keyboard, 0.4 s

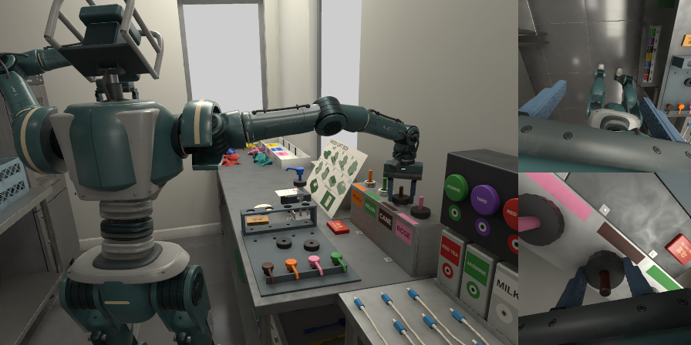R 439 407 1021, 0 100 0, -89 0 45, 52. L -481 108 1159, 0 100 0, 100 0 -8, 110. Base. Camera 595, -1 28 96, 100 5 0

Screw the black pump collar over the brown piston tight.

R> e1 z12
